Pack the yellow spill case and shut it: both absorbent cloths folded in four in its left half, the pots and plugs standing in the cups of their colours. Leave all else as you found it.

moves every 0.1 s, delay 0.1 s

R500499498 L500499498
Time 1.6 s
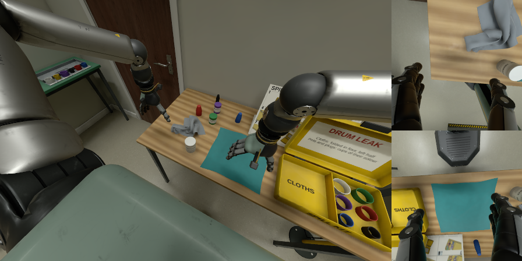C552 R551616307500600499411501545126t500425645i523574647m500574647r477574647e609519270 L448622376500600500589500455126t500576645i523426647m500426647r477426647e403514328 E527551

E490500
E465501
R501500499 E434501
E412502
E410502
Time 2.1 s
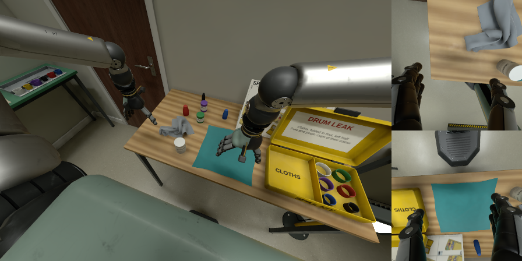C552 R534616317501600499403501524126t500425645i523574647m500574647r477574647e598519294 L418622362500600500597500476126t500576645i523426647m500426647r477426647e385514304 E514552

E431501
hold
hold
hold
hold
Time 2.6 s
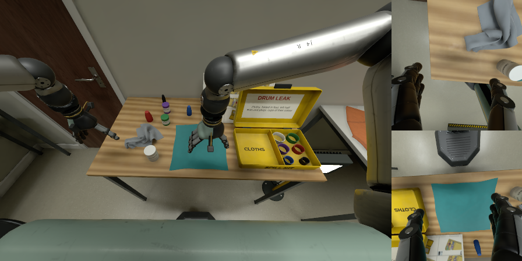C553 R513616323501600499400501500126t500425645i523574647m500574647r477574647e581519316 L390622339500600500600500500126t500576645i523426647m500426647r477426647e372514275 E500552

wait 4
L500498499
L499497498500499500500
L497497497
L496496496501498500500
L495495495501497500500
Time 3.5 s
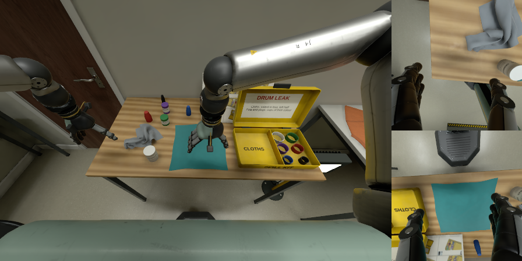C553 R513616323501600499400501500126t500425645i523574647m500574647r477574647e581519315 L389621338500600501600500502126t500576645i523426647m500426647r477426647e371514273 E500552

L494495494501497499500e497499493
L492495493501497499500e497498491
L492494492501497499500e496499490
L491495491501496499500e495501488
L491495490501495499500e494502487
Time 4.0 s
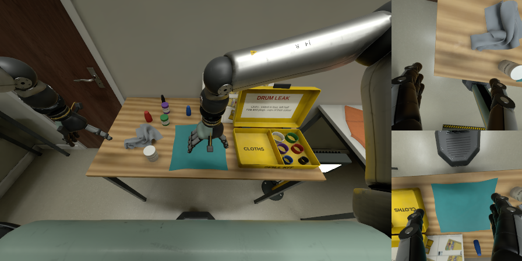C553 R513616323501600499400501500126t500425645i523574647m500574647r477574647e581519316 L385619335502600502600498507126t500576645i523426647m500426647r477426647e369514268 E500552

L492495490501495499500e494503487
L492496489502495498500e494503485
L493497488501495497500
L495497487501495496500
L496498487501495496500
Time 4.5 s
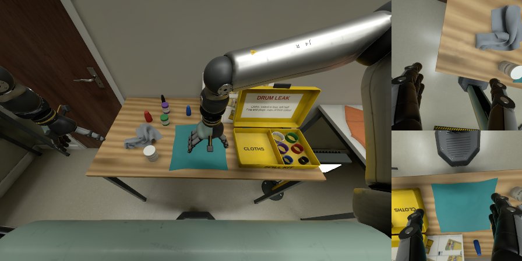C553 R513616323501600499400501500126t500425645i523574647m500574647r477574647e581519316 L380618330506600505598493516126t500576645i523426647m500426647r477426647e365516259 E500552

L498500488502495496500
L501501488501496495500
L504502488501496494500
L506503489501496494500
L509505490501497494500e493517488
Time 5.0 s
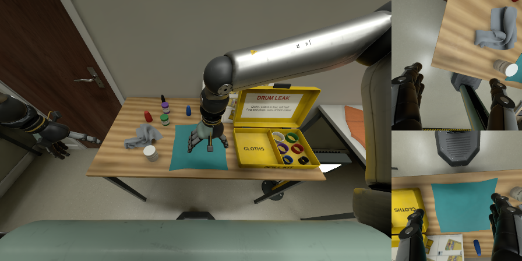C553 R513616323501600499400501500126t500425645i523574647m500574647r477574647e581519316 L380619323517598509595482525126t500576645i523426647m500426647r477426647e359524246 E500552

L513505492501498493500e493520490
L517506493501499492500e493523491
L519506494501500492500e494525494
L523505496501501492500e494526496
L526504498501502492500e495527500
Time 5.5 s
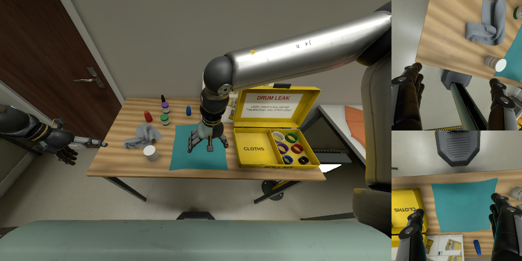C553 R513616323501600499400501500126t500425645i523574647m500574647r477574647e582519316 L390622321531594511591467526126t500576645i523426647m500426647r477426647e356535241 E500552

L529504500501503492500e495527502
L531503501501503492500e496527504
L533501502501504493500e498527509
L535499503501506493500e499524513
L536498503501507494500e500521515
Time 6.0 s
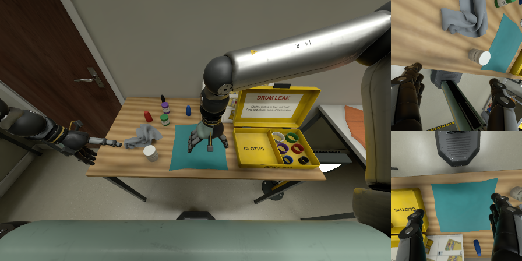C553 R513616323501600499400501500126t500425645i523574647m500574647r477574647e581519316 L407624322545589510587454518126t500576645i523426647m500426647r477426647e354549244 E500552

L536496503501508495500e501521516
Re499500500 L536494503502509495500e502518520
L536493503502509496500e502514522
L537491502502510497500e503512526
L535490501501511498500e505507527
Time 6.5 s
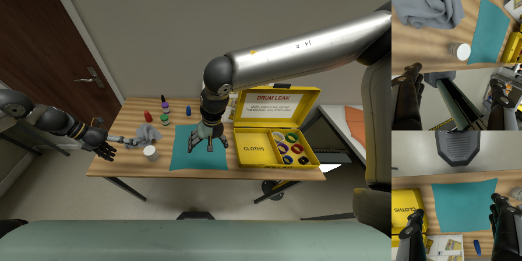C553 R513616323501600499400501500126t500425645i523574647m500574647r477574647e581519316 L425622324553585504585447504126t500576645i523426647m500426647r477426647e355556252 E500552

L531490501501511499500e506503528
L529489500502511501500e507499527
L526489499502510502500e508498525
L524488498502510503500e508493527
L521489497502510503500e507489525
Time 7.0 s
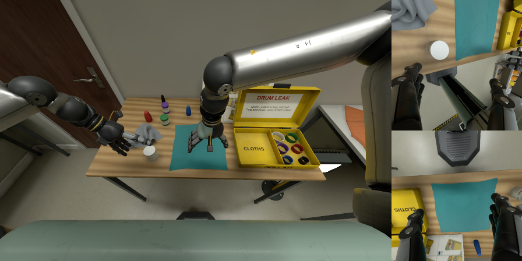C553 R513616323501600499400501500126t500425645i523574647m500574647r477574647e581518316 L440616324552586496584448486126t500576645i523426647m500426647r477426647e358557266 E500552

L518489497503510504500e509489522
L515490497503510505500e509487522
L511490497502509507500e509482522
L508490497502508507500e510480519
L506490497503507507500e511480516
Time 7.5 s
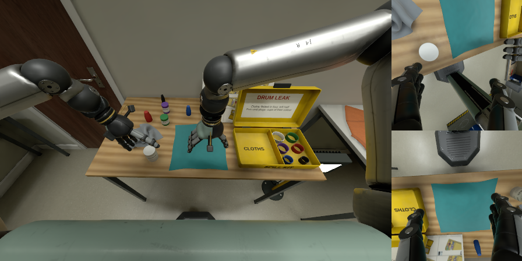C553 R513615323501600499400501500126t500425645i523574647m500574647r477574647e581518315 L448610323540591491585459467126t500576645i523426647m500426647r477426647e364547279 E500552

L504491497503507508500e510478515
L501492497503506508500e511480513
L499491498503505508500e510479510
L498491498502505508500e510477509
L497492498502504508500e511478508
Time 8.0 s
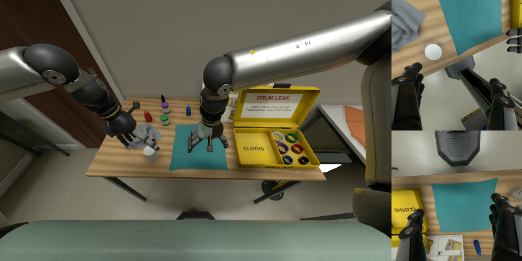C553 R513616323501600499400501500126t500425645i523574647m500574647r477574647e581518316 L447607322527596493586473456126t500576645i523426647m500426647r477426647e368538284 E500552

L495492499503503508500e510480506
L494492499503503508500e509480504
L494492499502503507500e510480504
L494492499502502507500e509482503
L494493500502501506500e508484502
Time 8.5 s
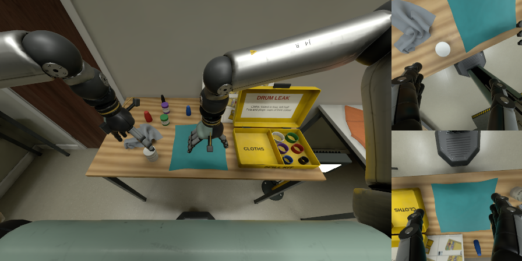C553 R513616323501600499400501500126t500425645i523574647m500574647r477574647e581518316 L443603322511599496586488450126t500576645i523426647m500426647r477426647e373524286 E500552

L494494500502501506500e507486501
L494494499502501505500e506488500
L495494499501500504500e505490500
L496495499501500504500e505490501
L497496499501500503500e504493501
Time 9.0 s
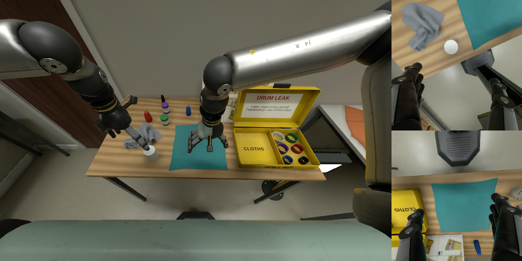C553 R513616323501600499400501500126t500425645i523574647m500574647r477574647e581518316 L439600322502600499586498449126t500576645i523426647m500426647r477426647e376518286 E500552

L498497499501500502500e503495500
L499497499
L500498499
hold
hold
hold
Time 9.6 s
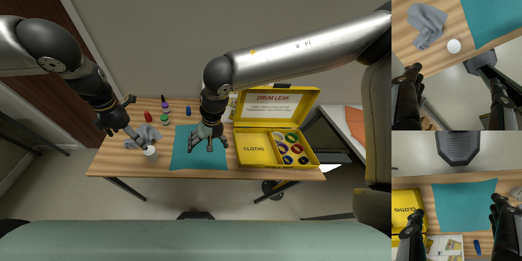C553 R513616323501600499400501500126t500425645i523574647m500574647r477574647e581518316 L438599323501600500586499449126t500576645i523426647m500426647r477426647e376517285 E500552

hold
L502498498
hold
L502499498
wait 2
L502504501500499501500t500498500i500502500m500502500r500502500
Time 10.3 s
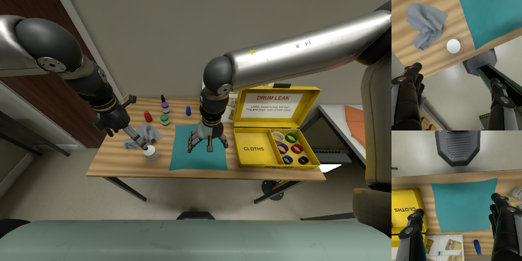C553 R513616323501600499400501500126t500425645i523574647m500574647r477574647e581518316 L439599322501600500586499449126t500576645i523426647m500426647r477426647e376516285 E500552

L503510504500498501500t500495500i500505500m500505500r500505500e506497507
L504518508500495500500t500492500i500508500m500508500r500508500e508496508
L504525511500492500500t500490500i500510500m500510500r500510500e509503513
L505533514501491501500t500490500i500511500m500511500r500511500e509512520
L506538516501490500500t500491500i500511500m500511500r500511500e511516523
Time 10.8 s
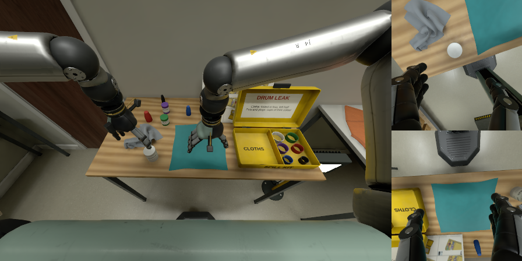C553 R513616323501600499400501500126t500425645i523574647m500574647r477574647e581518316 L440611328500600500591500459109t500565645i523438647m500438647r477438647e381518292 E500552

L506535515500490500500t500493500i500511500m500511500r500511500
L505529512501491500500t500494500i500511500m500511500r500511500
L504521508501494500500t500494500i500511500m500511500r500511500
L503513505501496500500t500493500i500509500m500509500r500509500e504512509
L502505501t500492499i500504500m500504500r500504500e503510506
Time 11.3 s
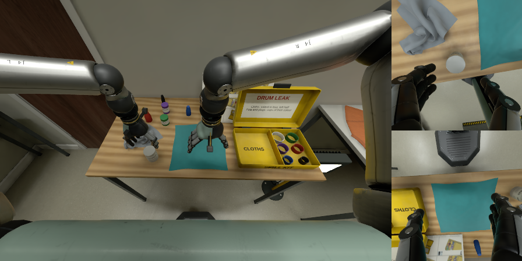C553 R513616323501600499400501500126t500425645i523574647m500574647r477574647e581518315 L443626334500600500596500472084t500556646i523454647m500454647r477454647e385525300 E500552

Lt500491499i500503500m500503500r500503500e501503502
L501499499i500500499m500500499r500500499
Lt500494500i500506499m500506499r500506499
Lt500501500i500501500m500501500r500501500
Lt500498500
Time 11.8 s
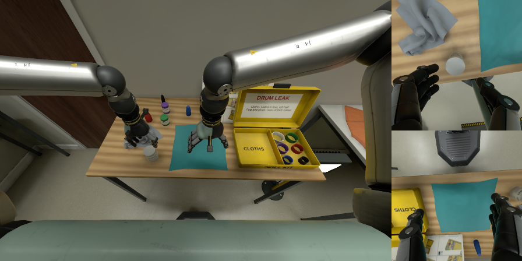C553 R513616323501600499400501500126t500425645i523574647m500574647r477574647e581518315 L443626334500600500596500472072t500548645i523458646m500458646r477458646e385526300 E500552

L500500499t500496500i500501500m500501500r500501500
L500504499t500484499i500508500m500508500r500508500
L500510500t500498500i500499500m500499500r500499500
L499518500t500501500i500498500m500498500r500498500
L499524501
L499525500i500498500m500498500r500498500
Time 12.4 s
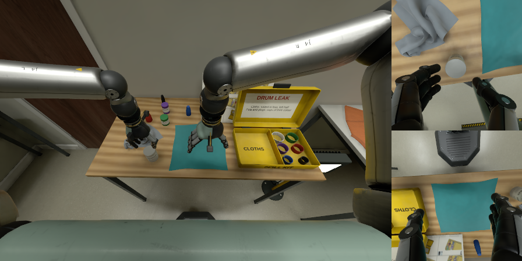C553 R513616323501600499400501500126t500425645i523574647m500574647r477574647e581518316 L442631335500600500596500472064t500541645i523459647m500459647r477459647e385529301 E500552

L499524500
L500522499
L501519498
L501513499
L501508499
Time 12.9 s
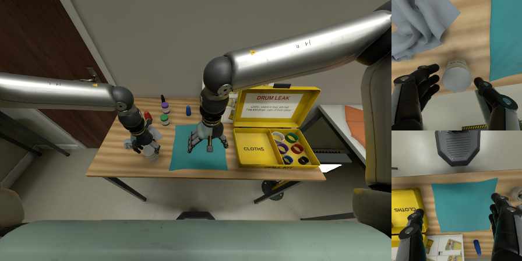C553 R513616323501600499400501500126t500425645i523574647m500574647r477574647e581518315 L442645335500600500596500472068t500544645i523458646m500458646r477458646e386537305 E500552

L501504499
hold
hold
Lt500498500i500502500m500502500r500502500
Lt500495500i500505500m500505500r500505500
Lt500491500i500509500m500509500r500509500
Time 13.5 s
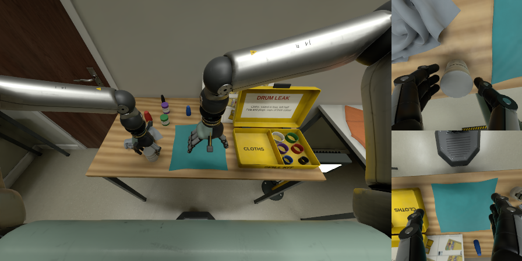C553 R513616323501600499400501500126t500425645i523574647m500574647r477574647e581518315 L442647335500600500596500472067t500543645i523459647m500459647r477459647e386537305 E500552

Lt500497500i500501500m500501500r500501500
Lt500495500i500502500m500502500r500502500
Lt500491499i500504500m500505500r500504500
Lt500486497i500508499m500508499r500508499
hold
Lt500488497i500507499m500511498r500507499
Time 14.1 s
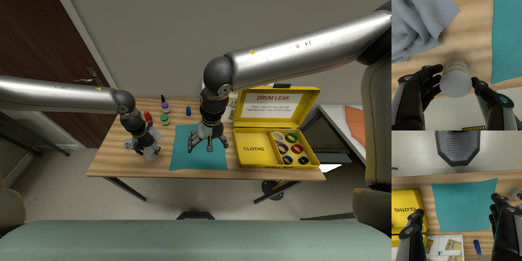C553 R513616323501600499400501500126t500425645i523574647m500574647r477574647e581518315 L442647335500600500596500472053t500534644i523468646m500463647r477468646e386537305 E500552

Lt500488498m500514498r500506499
Li500504500
Lm500514498
hold
L500498499
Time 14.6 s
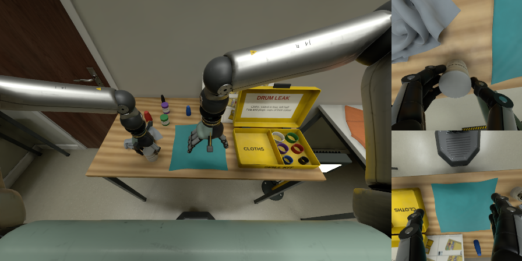C553 R513616323501600499400501500126t500425645i523574647m500574647r477574647e581518315 L442647335500600500596500472053t500533644i523471646m500463647r477469646e386537305 E500552

L500493499
L501487499500499500500
L501480499500498500500
L502473500500496500500
L502473501500490500500
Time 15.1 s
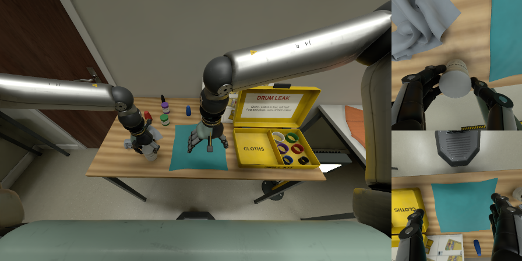C553 R513616323501600499400501500126t500425645i523574647m500574647r477574647e581518315 L442642335500600500596500473053t500533644i523472646m500463647r477469646e385535304 E500552

L502477502500483500500e503488498
L503484504500477500500
L504490505500471500500
L504494505500468500500
L504495505500468500500
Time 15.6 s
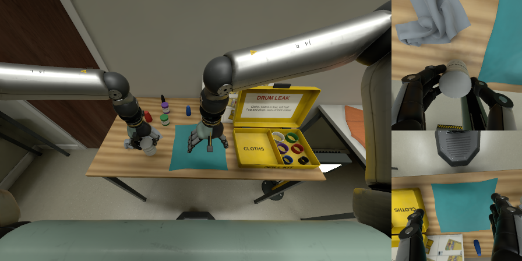C553 R513616323501600499400501500126t500425645i523574647m500574647r477574647e581518315 L443631338500600500599500515053t500533644i523472646m500463647r477469646e385531303 E500552

L504495505500467500500
L504495504500467500500e505500504
L503496504500467501500
L503495505500467500500
L504495505500468500500
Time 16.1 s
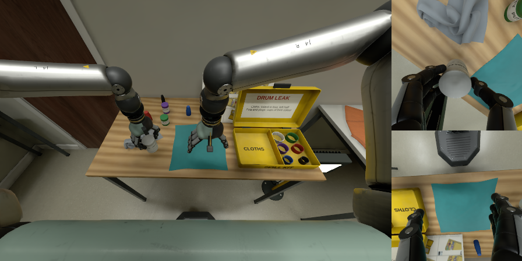C553 R513616323501600499400501500126t500425645i523574647m500574647r477574647e581518315 L445629341500600500571500570053t500533644i523472646m500463647r477469646e387532304 E500552

L504495505500468500500e507499505
L504495505500467500500e509491504
L504495505500467500500e509492504
L504495505500468500500e506499504
L503495504500468500500t500489498i500502499m500513498r500504500e504503504
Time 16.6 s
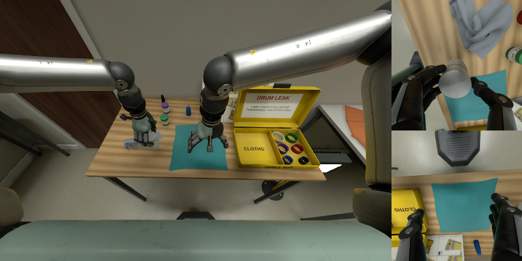C553 R513616323501600499400501500126t500425645i523574647m500574647r477574647e581518315 L447627344500600500517500599053t500533644i523472646m500463647r477469646e389529305 E500552

L503495504500467500500e505501504
L504496505500467500500e509493504
L504495505500468501500e509493504
L504494505500468501500e506498504
L504495505500467500500e504502504
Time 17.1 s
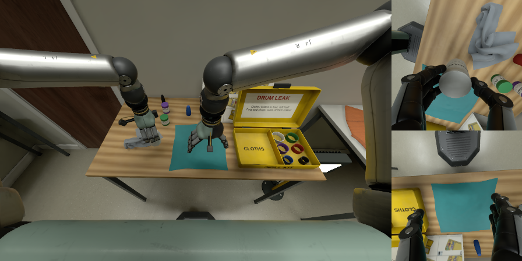C553 R513616323501600499400501500126t500425645i523574647m500574647r477574647e581518315 L448625347500600500462500593053t500534644i523472646m500463647r477469646e392528307 E500552

L504496505501467500500e504503504
L503496505500467500500e507497504
L503495504500468500500e508493503
L503495504500471500500e507496503
L503496503500476500500
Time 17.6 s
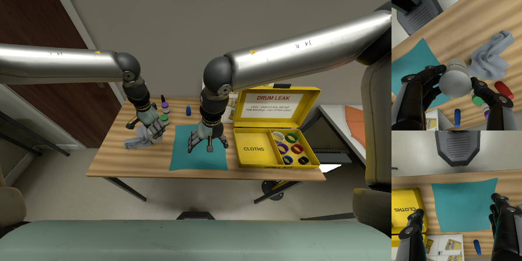C553 R513616323501600499400501500126t500425645i523574647m500574647r477574647e581518315 L450624350500600500415500553053t500534644i523472646m500463647r477469646e394527308 E500552

L502496502500482500500
L502497501500489500500
hold
hold
hold
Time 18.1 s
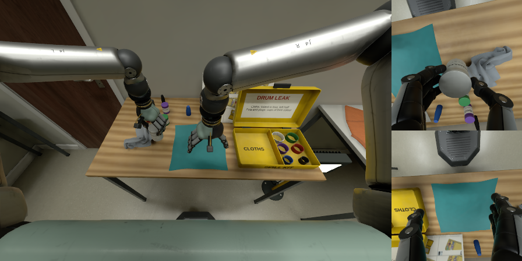C553 R513616323501600499400501500126t500425645i523574647m500574647r477574647e581518315 L450622352500600500404500526053t500534644i523472646m500463647r477469646e395527309 E500552

B503500504
B512501516
L500500500500499500500 B524503531
B535505545
B541506552
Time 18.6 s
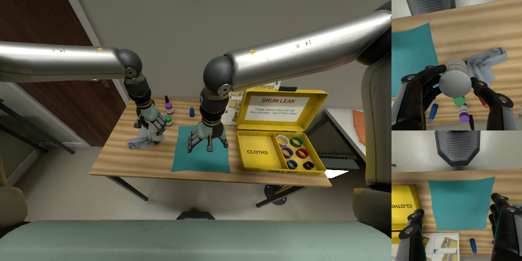C552 R513615324501600500400501500126t500425645i523574647m500574647r477574647e578519322 L450622353500600500403500526053t500534644i523472646m500463647r477469646e393528312 E500552

B543506554
L499498497 B539506551
B531505541
B519503527
hold
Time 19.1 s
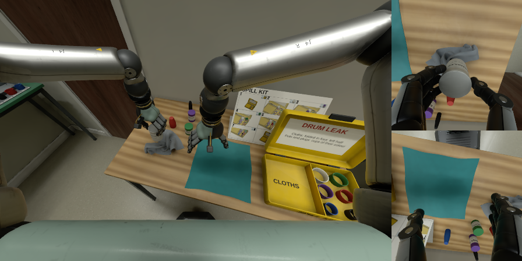C553 R513616322501600499400501500126t500425645i523574647m500574647r477574647e581518314 L451623351500600500403500526053t500534644i523472646m500463647r477469646e395527306 E500552

hold
hold
hold
hold
hold
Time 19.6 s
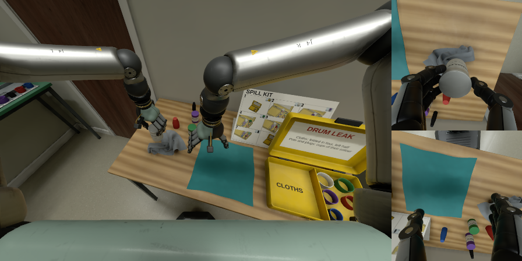C553 R513615323501600500400501500126t500425645i523574647m500574647r477574647e580518316 L450622352500600500403500526053t500534644i523472646m500463647r477469646e395527310 E500552

hold
hold
hold
hold
R499501505500501500500t500502500i500498500m500498500r500498500
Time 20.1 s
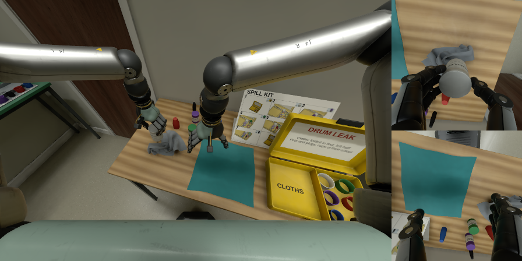C553 R513616323501600499400501500126t500425645i523574647m500574647r477574647e581518315 L450623352500600500403500526053t500534644i523472646m500463647r477469646e395527309 E500552

R496503512500502500500t500505500i500495500m500495500r500495500
R493506521500503500500t500508500i500492500m500492500r500492500
R490507530500505500500t500510500i500490500m500490500r500490500
R487509537501506500500t500510500i500490500m500490500r500490500
R486511542501506501500t500508500i500489500m500489500r500489500
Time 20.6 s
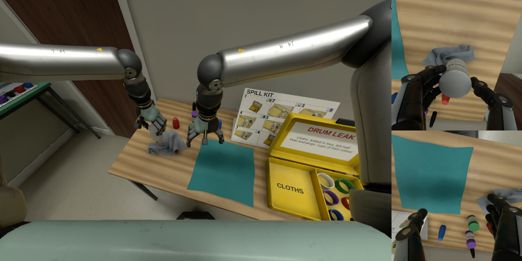C553 R509619334501600499400501506112t500434646i523563647m500563647r477563647e574522318 L450623352500600500403500526053t500534644i523472646m500463647r477469646e395527309 E500552

R485512545501507501500t500507499i500489499m500489499r500489499e473511508
R485512546501507500500t500506499i500489499m500489499r500489499e468511507
R485511545501507500500t500506500i500490500m500490500r500490500e465515507
R485511544501507501500t500507499i500489500m500489500r500489500e464517506
R487510540501506501500t500509499i500494500m500494500r500494500e464517504
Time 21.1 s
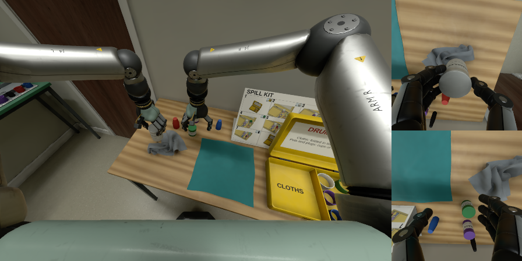C553 R502625357501600499402501518088t500443645i523549646m500549646r477549646e561527322 L450623352500600500403500526053t500534644i523472646m500463647r477469646e395527309 E500552

R490509533501505501500t500510500i500495500m500495500r500495500e466516502
R493506524501504500500t500510500i500495500m500495500r500495500
R496503514501503500500t500510500
R498501506t500506500i500495500m500495500r500495500
R501500500t500498500i500499500m500499500r500499500
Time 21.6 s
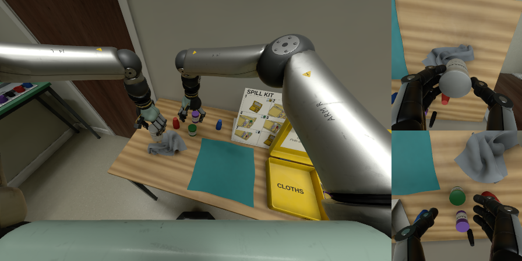C553 R496629374500600500404501527067t500455645i523540646m500540646r477540646e546534322 L450623352500600500403500526053t500534644i523472646m500463647r477469646e395527308 E500552

Rt500499500
Rt500503500
Rt500513499i500494500m500494500r500494500
Rt500501500i500501500m500501500r500501500
R501498498t500502500i500501500m500501500r500501500
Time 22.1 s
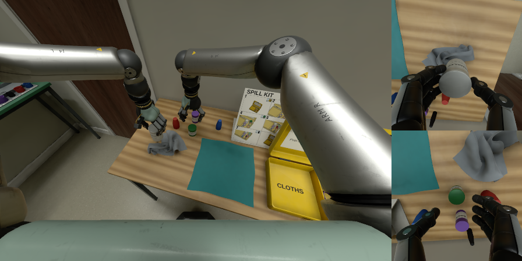C553 R496629374500600500404500527057t500462645i523536647m500536647r477536647e545534322 L450623352500600500403500526053t500534644i523472646m500463647r477469646e395527308 E500552

R502498497t500497500
Rt500499500
hold
hold
R501504499
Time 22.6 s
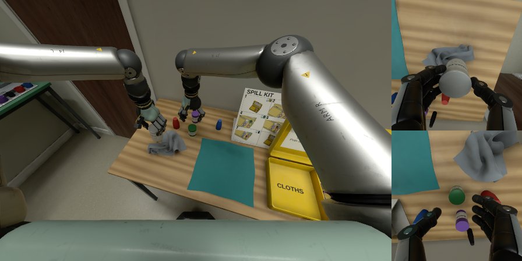C553 R496629374500600500404500527060t500460645i523538646m500538646r477538646e546534322 L450623352500600500403500526053t500534644i523472646m500463647r477469646e395527308 E500552

R502511499
R502520499
R502526499
R502527499
R502525499
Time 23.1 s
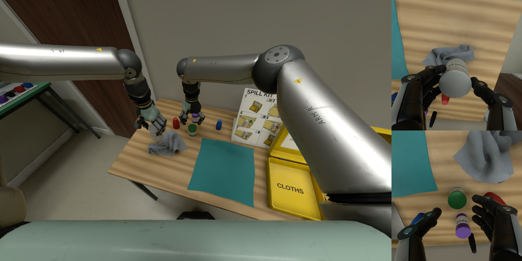C553 R496637374500600500404500527060t500460645i523538646m500538646r477538646e545540323 L450623352500600500403500526053t500534644i523472646m500463647r477469646e395527308 E500552

R502523499
R501520498
R501514498
R501509498
R501503499
